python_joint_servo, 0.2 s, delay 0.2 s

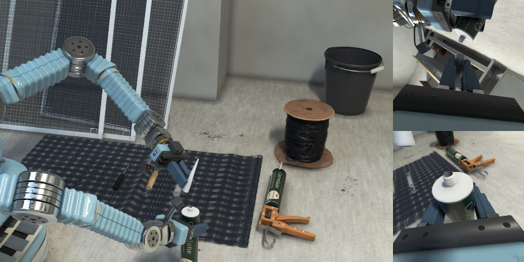R joints -3 87 18 66 100 24 17, 674 193 164, 44 83 -35, 88 -47 0, 53. L joints 59 59 51 100 35 16 -99, 643 224 280, 63 -68 -37, 57 73 -37, 17. Torso joints 10. Camera 892 -1089 1119, -15 88 -45, 98 18 3
right.servo_j([-0.060, 1.511, 0.315, 1.150, 1.752, 0.424, 0.296])
right.gripper.move(0.053)
left.servo_j([1.026, 1.025, 0.899, 1.748, 0.619, 0.283, -1.732])
left.gripper.move(0.017)
torso.move(0.010)

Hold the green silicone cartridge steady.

right.servo_j([-0.060, 1.512, 0.316, 1.148, 1.751, 0.426, 0.295])
right.gripper.move(0.049)
left.servo_j([0.955, 1.132, 0.902, 1.661, 0.564, 0.277, -1.792])
left.gripper.move(0.013)
